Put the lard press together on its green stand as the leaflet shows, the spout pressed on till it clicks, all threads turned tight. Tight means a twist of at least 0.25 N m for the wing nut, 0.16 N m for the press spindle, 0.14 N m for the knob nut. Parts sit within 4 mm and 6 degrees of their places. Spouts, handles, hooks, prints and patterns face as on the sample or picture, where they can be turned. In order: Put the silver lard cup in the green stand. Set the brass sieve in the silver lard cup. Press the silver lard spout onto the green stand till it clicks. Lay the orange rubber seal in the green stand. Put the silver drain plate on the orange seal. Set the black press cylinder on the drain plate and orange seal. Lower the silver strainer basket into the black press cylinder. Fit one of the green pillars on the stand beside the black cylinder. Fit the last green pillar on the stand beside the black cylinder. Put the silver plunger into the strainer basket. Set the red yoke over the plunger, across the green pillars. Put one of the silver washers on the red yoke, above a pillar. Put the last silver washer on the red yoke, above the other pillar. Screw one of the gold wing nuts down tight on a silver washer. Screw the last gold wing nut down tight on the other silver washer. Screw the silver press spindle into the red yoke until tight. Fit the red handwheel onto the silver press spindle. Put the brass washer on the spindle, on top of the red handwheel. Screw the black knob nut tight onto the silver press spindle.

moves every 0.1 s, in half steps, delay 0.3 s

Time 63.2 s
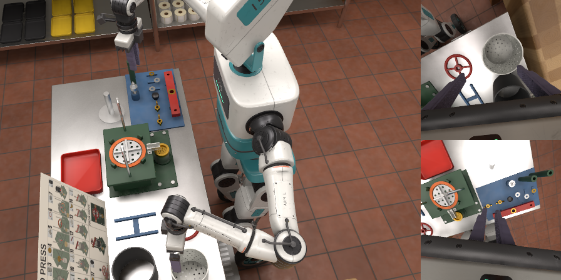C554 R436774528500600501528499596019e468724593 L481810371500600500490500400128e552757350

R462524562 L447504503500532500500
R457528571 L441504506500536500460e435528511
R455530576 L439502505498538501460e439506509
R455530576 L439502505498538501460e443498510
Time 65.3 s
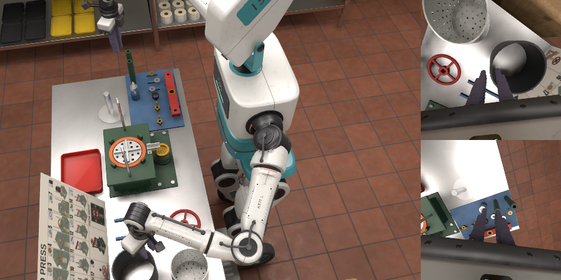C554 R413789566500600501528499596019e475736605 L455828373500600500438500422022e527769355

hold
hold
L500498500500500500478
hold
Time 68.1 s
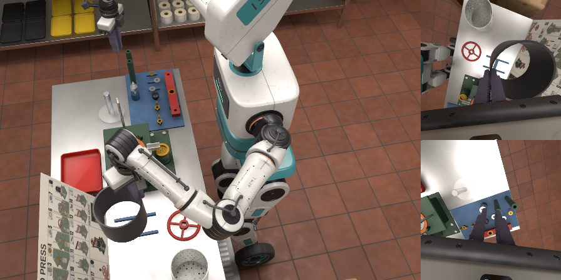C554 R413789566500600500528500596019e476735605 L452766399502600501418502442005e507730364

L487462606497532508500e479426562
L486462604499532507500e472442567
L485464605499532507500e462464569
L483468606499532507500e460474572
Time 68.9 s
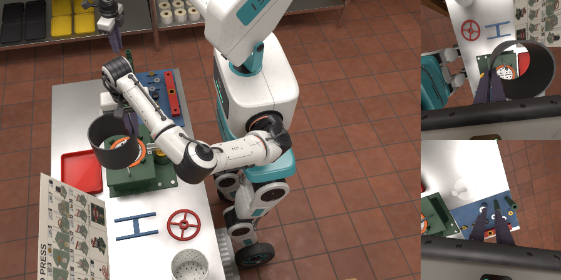C554 R413789566500600500528500596019e476735605 L446754445502600501401502489005e491709393

L491576560500518504500e474528526
L493590538500510504500e479534507
L496598517501504506500e483540490
L498600505501502506500e487546480
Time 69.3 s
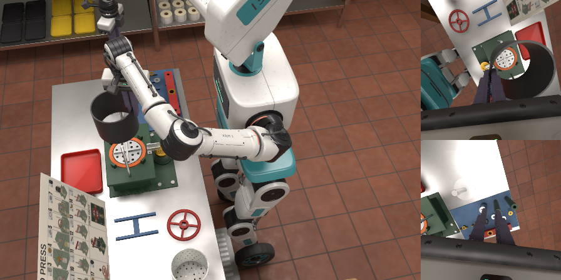C554 R413789567500600500528500596019e476735605 L444763466502600500401502511005e483713405

L499598498
L499594498
L500572500
L500546500
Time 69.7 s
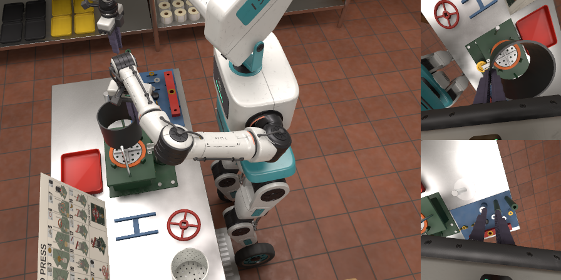C554 R413789566500600500528500596019e476735605 L443786469502600500401502515005e478724404

L498516501
hold
hold
hold
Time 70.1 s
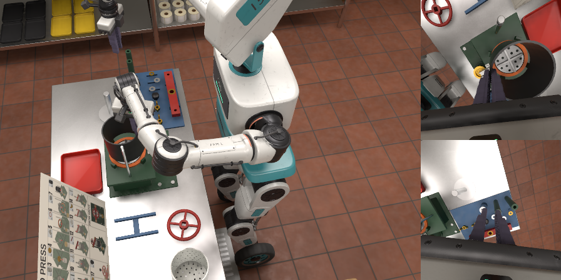C554 R413789566500600500528500596019e476735605 L443802469503600500401503515005e477731403

L498492501501500508500
hold
L500494500502500510500
L500500500503500512500
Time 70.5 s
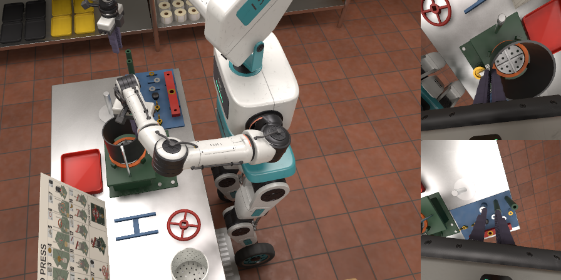C554 R413789566500600500528500596019e476735605 L443802469502600500401502515005e477731403

L498506501
L498510501501500508500
L498514501
L500514500
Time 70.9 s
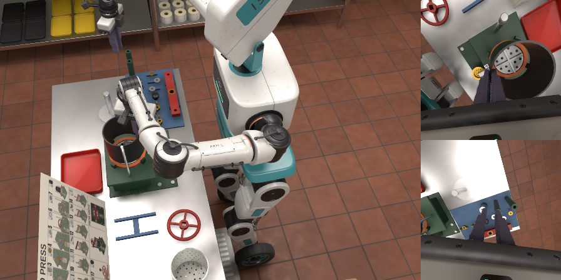C554 R413789566500600500528500596019e476735605 L443804469498600501401498515005e477731401

L500512500500500504500
L498506501499500503500
L498498501
hold
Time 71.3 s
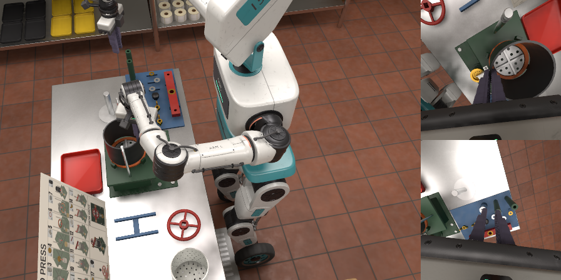C554 R413789566500600500528500596019e476735605 L443809469498600501401498515005e477734401

L500494500
hold
hold
L500502500500500500512
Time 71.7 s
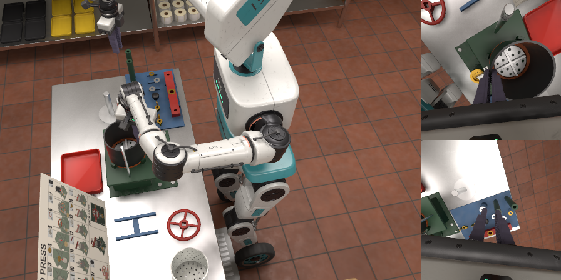C554 R413789566500600500528500596019e476735605 L443810469499600500401499515005e476734401

hold
hold
L500502500
hold
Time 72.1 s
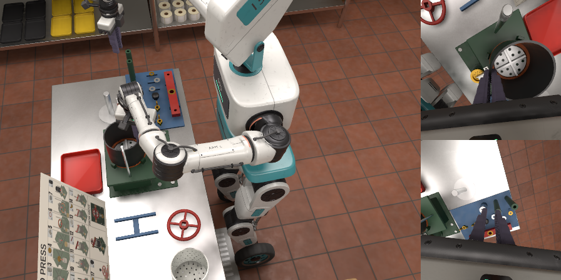C554 R413789566500600500528500596019e476735605 L443810469500600501401500515005e476735402

hold
hold
hold
L500480500e503486501
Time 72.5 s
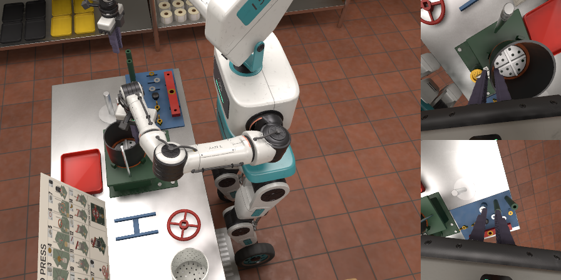C554 R413789566500600500528500596019e476735605 L443810469499600501401499515017e476735401

L502460499e505474502
L503440497e508466499
L509432490499500498540
L523450473499500498540
L541480454500502500540
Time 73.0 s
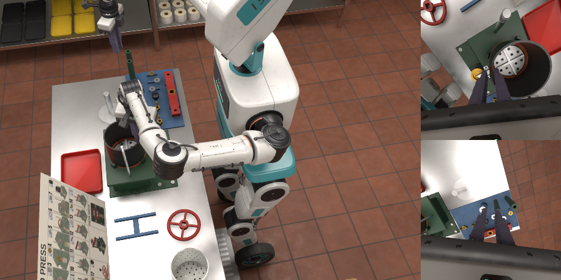C554 R413789567500600500528500596019e476735605 L443804469499600501401499515017e477730401

L554500435500502500540
L562508423500500500540e548498420
L567512418499500498540
L569514418499502498540
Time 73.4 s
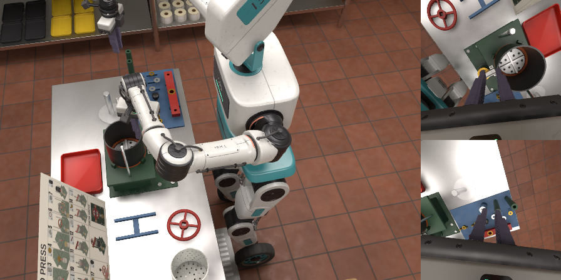C554 R413789567500600500528500596019e476735605 L449796461499600501401499516047e483727391

L564516416499502498540
L560514413499502498540
L555514411498502496530e584514428
L549514407
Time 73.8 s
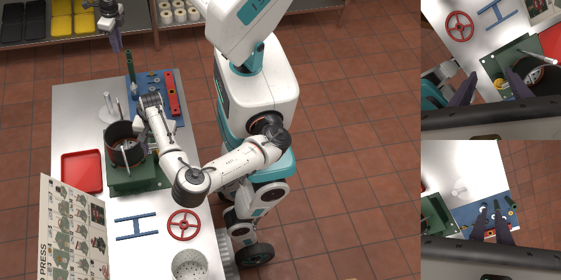C554 R413789566500600500528500596019e476735605 L464798444498600501401498517091e497729372

L543512403
L539512400
L533512401499502498500
L528512398
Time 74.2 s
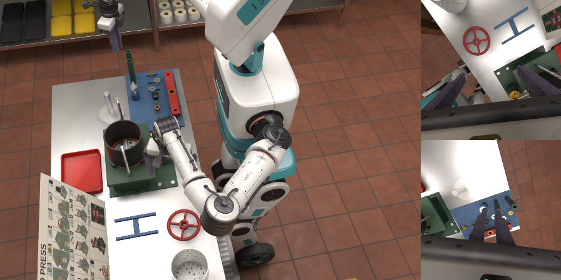C554 R413789566500600500528500596019e476735605 L475801423499600501402499518128e517734357

L522512396
L518512396498500501500
L515510395498502501500
L515510395
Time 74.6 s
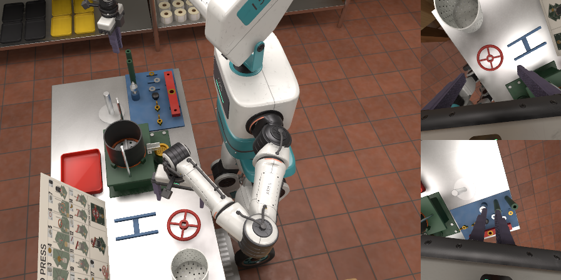C554 R413789566500600500528500596019e476735605 L482804401500600501402500519128e540742350

L515510395
L515512400497500499500
L513520414
L509528435
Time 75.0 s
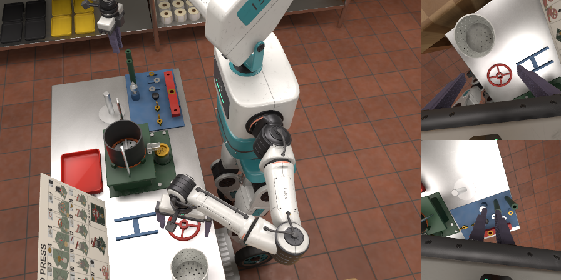C554 R413789566500600500528500596019e476735605 L485806378499600501402499519128e557747350

L506536463498502501500
L502538484
L499526498
L498508501
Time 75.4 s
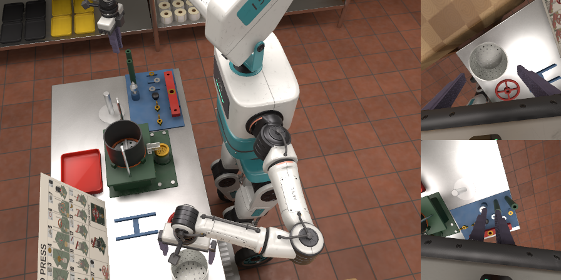C554 R413789566500600500528500596019e476735605 L488811361500600501402500520128e563749350

hold
hold
L500510500
L501522502
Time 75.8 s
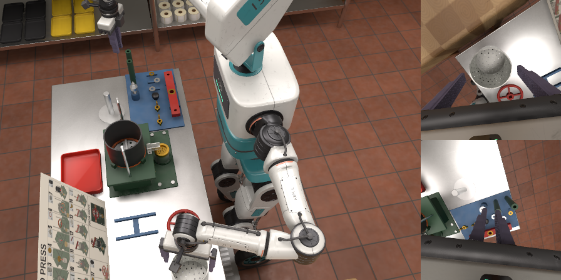C554 R413789566500600500528500596019e476735605 L488816360500600500402500520128e563749351

L501534502499498498500
L500540500
L500534500
L500524500
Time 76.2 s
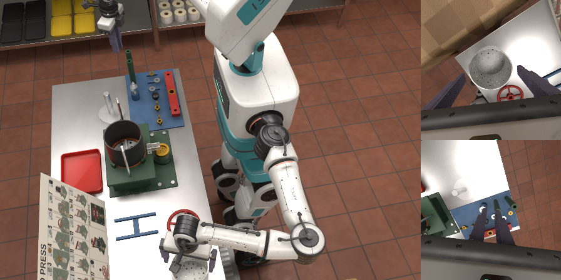C554 R413789566500600500528500596019e476735605 L488819361500600500402500520128e562749350

L500512500
hold
hold
L500500500500500500483
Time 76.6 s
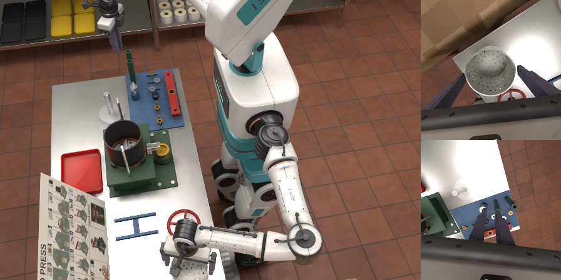C554 R413789566500600500528500596019e476735605 L488826361500600500402500520128e562749350

hold
hold
hold
hold
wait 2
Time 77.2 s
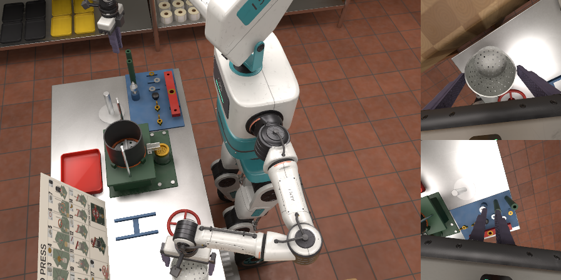C554 R413789566500600500528500596019e476735605 L488826361500600500402500520120e562749350

hold
L500480500
L500460504
L497444523500504500500
L497438547500506500500
L495444574500506500500
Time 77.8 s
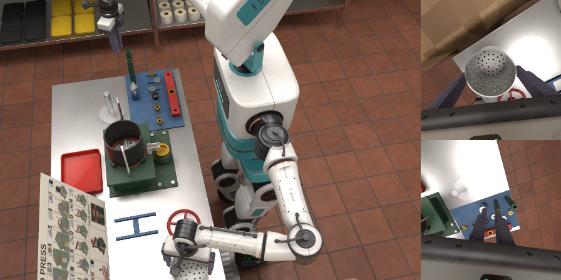C554 R413789566500600500528500596019e476735605 L488822361501600500402501520120e562749350

L496456591501508502500
L495460598500510500500
L496460600502510499500
L496460600502508499500
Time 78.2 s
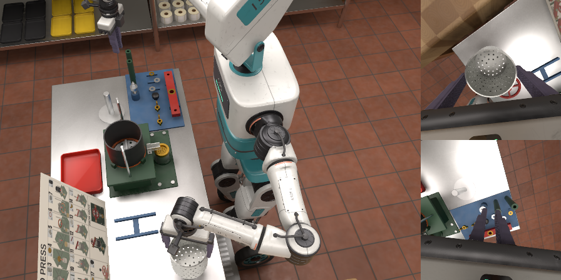C554 R413789566500600500528500596019e476735605 L487811376500600499403500525120e558748350

L495462598501508502500e429476503
L493460599500510500500e416464508
L491460600502510499500
L486458598502510499500
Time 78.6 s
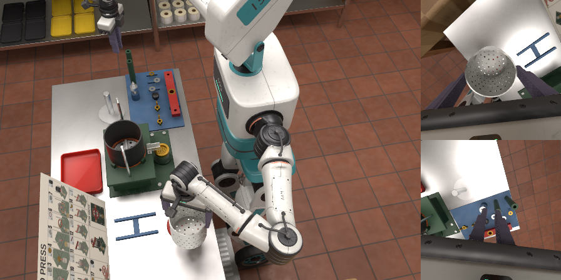C554 R413789566500600500528500596019e476735605 L486802397500600499405500531120e543744349

L479456597501510502500
L471456593501510502500
L464454592502510499500e406454554
L457454586502510499500e413454562
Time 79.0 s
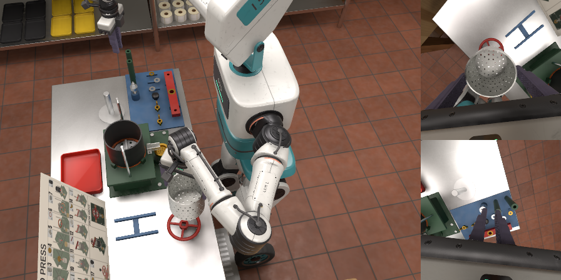C554 R413789566500600500528500596019e476735605 L484793419500600499408501538120e522735355

L450454581501510502500e422460567
L441454576501510502500e430466570
L435452572501512502500e439470570
L428452566501512502500e448472571
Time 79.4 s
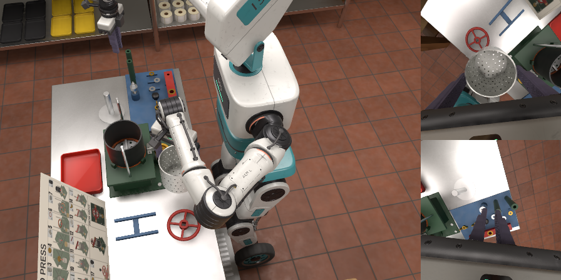C554 R413789566500600500528500596019e476735605 L475784438501600499411501545120e502726369

L425454559501510502500e454476570
L420454552501510502500e461480570
L416454548501510502500e465482574
L415456546501510502500e467484580
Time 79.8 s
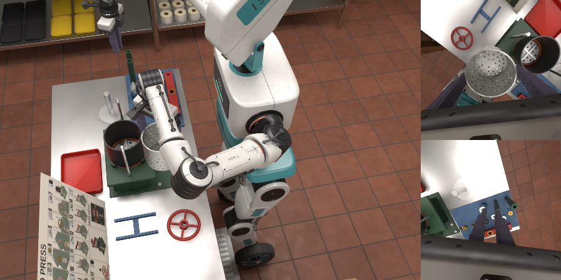C554 R413789566500600500528500596019e476735605 L460774452501600499415502553120e489720385

L416456548501510502500e471484584
L416462548502510504500e475488587
L419474544500508504500e480494589
L436508532499506503500e482508569
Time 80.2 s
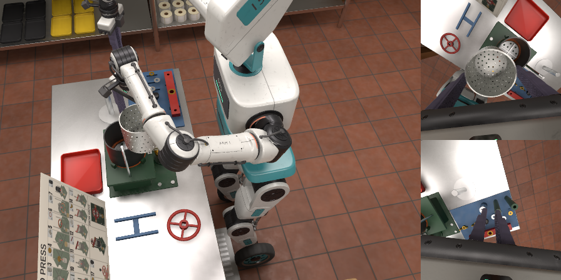C554 R413789566500600500528500596019e476735605 L442764463502600500419502559120e482716404

L455538522499506503500e485522539
L475550509e489526509
L492544501e492520492
L499524498e496510491
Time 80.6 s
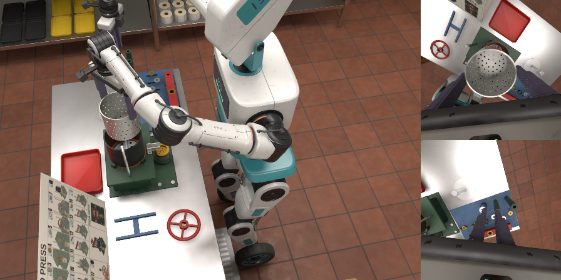C554 R413789567500600500528500596019e476735605 L428766471500600499423501564120e477718419

Le499502498
hold
hold
hold
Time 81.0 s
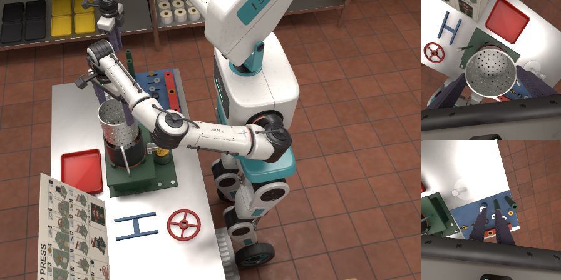C554 R413789566500600500528500596019e476735605 L427772472500600499423500564120e476721418

hold
L500508500
L502518499502500499500
L502522499
L502522499
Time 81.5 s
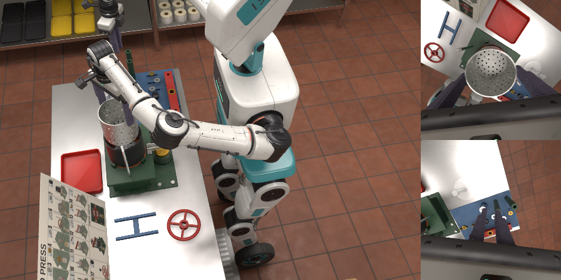C554 R413789566500600500528500596019e476735605 L427773472500600499423500564120e476721418

L501534502
L500550500
L500562500e493526490
L502566499e493526490
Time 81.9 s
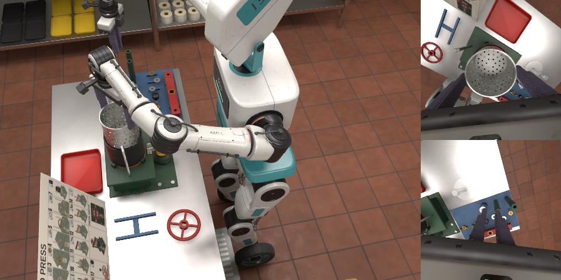C554 R413789566500600500528500596019e476735605 L427779472500600500423500564120e475725416

L502562499e494528492
L500556500e495528493
L500540500e495522498
L500524500e497512499
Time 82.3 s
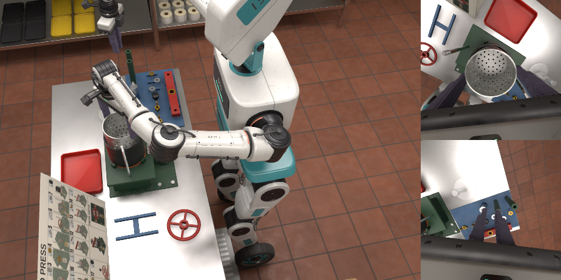C554 R413789566500600500528500596019e476735605 L427794471500600500423500564120e474731413

L500510500e498506501
hold
hold
L502502499500500500510
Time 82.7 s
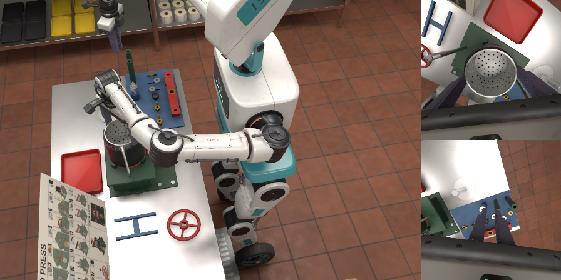C554 R413789566500600500528500596019e476735605 L427800471500600500423500564120e473735413

hold
hold
hold
L500500500
